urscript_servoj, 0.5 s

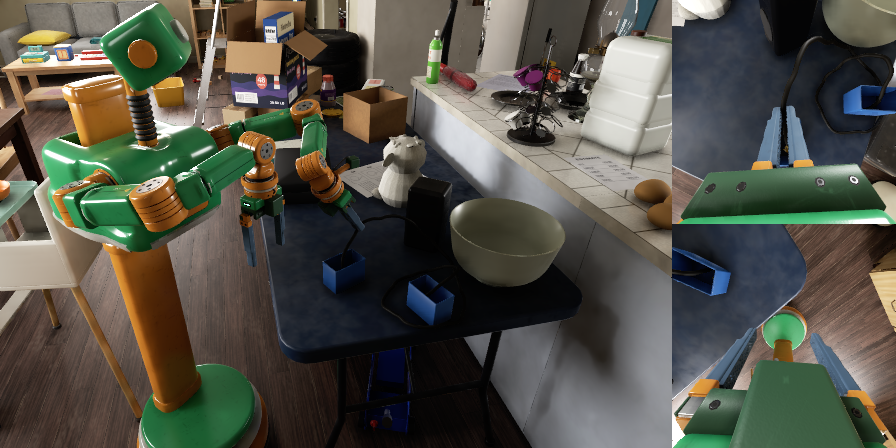R joints 104 0 -82 82 -78 100 -96, 328 33 191, 0 0 -100, 0 -100 0, 80. L joints 110 44 -112 107 75 -99 -46, 407 277 150, 21 51 -83, 95 -29 6, 7. Torso joints 688. Camera 876 -553 743, -46 72 -53, 84 54 0
servoj([1.8103, 0.0074, -1.4252, 1.4327, -1.3527, 1.7470, -1.6805]) # right
rq_move(0) # right
servoj([1.9231, 0.7673, -1.9573, 1.8616, 1.3068, -1.7253, -0.8102]) # left
rq_move(232) # left
set_torso([0.688])

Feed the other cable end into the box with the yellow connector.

servoj([1.8421, 0.9589, -1.9071, 1.7978, 1.3960, -1.5574, -0.9062]) # left
rq_move(255) # left
